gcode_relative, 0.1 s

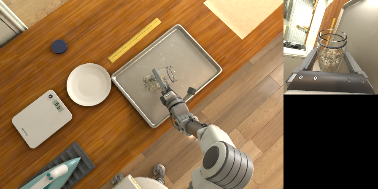R 436 393 92, 28 87 -40, 26 -47 -84, 75. Camera 192 212 1062, 14 17 -98, 77 -64 0

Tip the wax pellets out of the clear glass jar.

G91 G1 X0.3 Y-0.2 Z-0.1 A1.7 B3.6 C0.0 S64.8
